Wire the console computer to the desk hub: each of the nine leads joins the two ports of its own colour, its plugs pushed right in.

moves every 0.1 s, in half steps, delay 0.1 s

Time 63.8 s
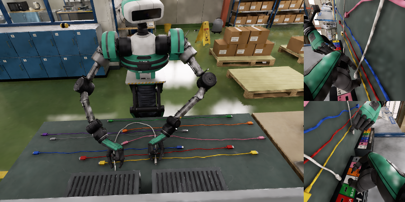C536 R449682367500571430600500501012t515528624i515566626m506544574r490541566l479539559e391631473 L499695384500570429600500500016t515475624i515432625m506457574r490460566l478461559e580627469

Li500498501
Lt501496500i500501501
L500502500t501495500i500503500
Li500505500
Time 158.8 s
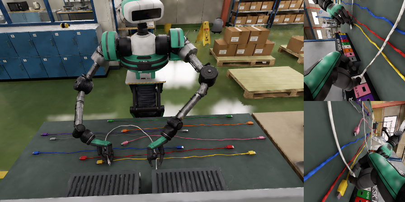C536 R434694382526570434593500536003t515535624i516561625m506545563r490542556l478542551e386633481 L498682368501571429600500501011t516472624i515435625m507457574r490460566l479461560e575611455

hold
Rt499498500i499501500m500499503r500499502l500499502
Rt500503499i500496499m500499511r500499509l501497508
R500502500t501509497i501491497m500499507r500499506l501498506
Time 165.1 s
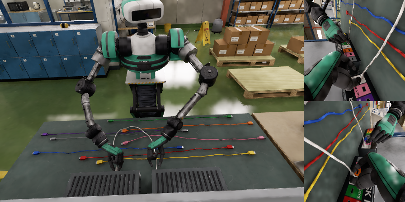C536 R449688365501574433600500502001t515536624i516558625m507545563r490543556l478541551e394631470 L498682368501571429600500501011t516472624i515435625m507457574r490460566l479461560e575611455

hold
hold
R502500496t502513496i502487496
R501498492t503521492i504480492m500500501
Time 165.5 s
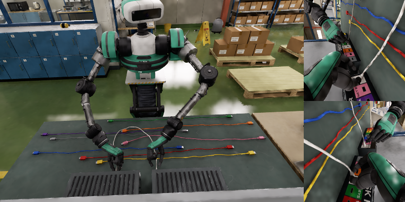C536 R449688365501574433600500502001t515536624i516558625m507545563r490543556l478541551e394631470 L498681368501571429600500501011t516472624i515435625m507457574r490460566l479461560e575611455

R501498492t503523491i504478490
R501500492t503523491i502477490
R499500493t506521492i499477489
R499498493t508522491i504477490m500500499
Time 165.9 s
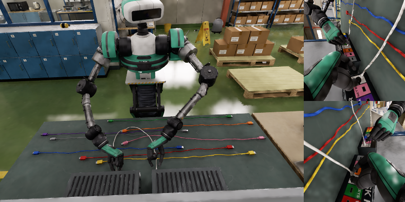C536 R449688363501574433600500502000t512537623i516558625m507545563r490543556l478541551e396631468 L498682368501571429600500501011t516472624i515435625m507457574r490460566l479461560e575611455

R499498493500502500500
R499498490
R498498488
R500498487
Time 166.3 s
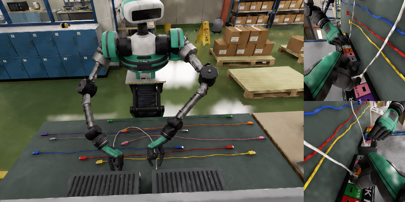C536 R449688362501574433600500502000t515537624i516558625m507545563r490543556l478541551e397631467 L498681368501570429600500501011t516472624i515435625m507457574r490460566l479461560e575611455

R498496486
R496496485
R493498485
R493500485
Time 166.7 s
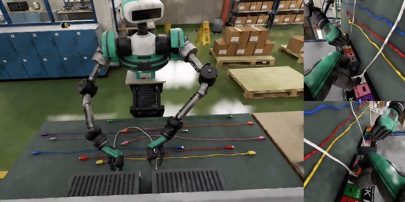C536 R450687362501575433600500502000t517537624i516558625m507545563r490543556l478541551e397631467 L498681368501570429600500501011t516472624i515435625m507457574r490460566l479461560e575611455

R496500485
Rt499522491
hold
hold
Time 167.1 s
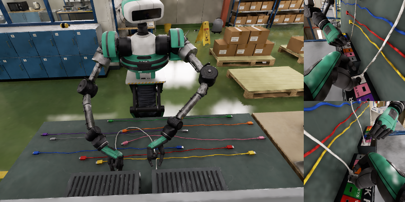C536 R449688361501574433600500502000t519537624i516558625m507545562r490543556l478541551e398631466 L498681368501570429600500501011t516472624i515435625m507457574r490460566l479461560e575611455

R495496488498500501500t499526489i505473487
R494494490t499526488i505472486
R493494488498500501500t499526488
R491496486
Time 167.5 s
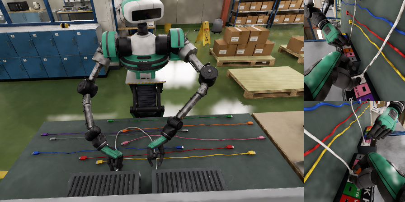C536 R449687361501574433600500502000t519538624i517558625m507545562r490543556l478541551e398631466 L498681368501570429600500501011t516472624i515435625m507457574r490460566l479461560e575611455

R493498488498500501500t499526488
R495498488
R497498487498500501500
hold
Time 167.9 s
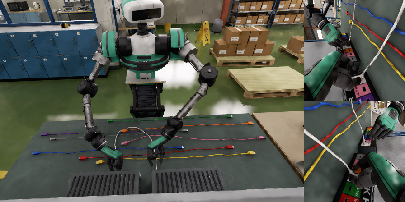C536 R449687360501575433600501503000t518538624i517558625m507545562r490543556l478541551e398631466 L498681368501570429600500501011t516472624i515435625m507457574r490460566l479461560e575611455

hold
hold
Rt498526488
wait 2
R494496487t499530485i506467481
R493494485498500501500t499532484i506466480
R491494484497498503500
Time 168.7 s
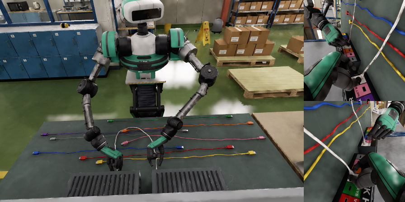C536 R449687360502575434600501504000t518538624i517558625m507545562r490543556l478541551e398630466 L498681368501570429600500501011t516472624i515435625m507457574r490460566l479461560e575611455

R493496482497498503500
R495498481497500503500t499533483
R495496481498500504500
R496496480t502534483i506467482
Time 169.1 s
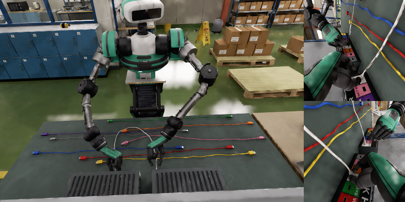C536 R448687360502575433600503506000t518537624i517557625m507545562r490543556l478541551e398630465 L498681368501570429600500501011t516472624i515435625m507457574r490460566l479461560e575611455

R498496478497500503500
R495496478497498503500
hold
R492498478497500503500
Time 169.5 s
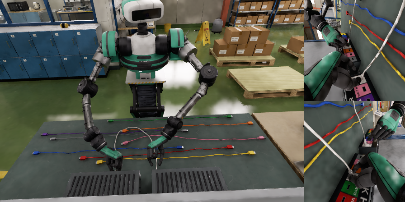C536 R449686359502575434600505508000t521538624i517558625m507545562r490543556l478541551e399629464 L498681368501570429600500501011t516472624i515435625m507457574r490460566l479461560e575611455

R492498478497500503500
hold
R494502484
hold
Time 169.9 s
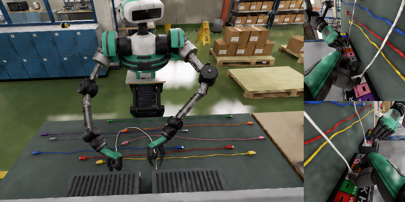C536 R449686358502575433599506509000t523539624i516558625m507545562r490543556l478541551e400629463 L498681368501570429600500501011t516472624i515435625m507457574r490460566l479461560e575611455

hold
hold
hold
R493500488t497530484i506467482 Lt499501500i500499500
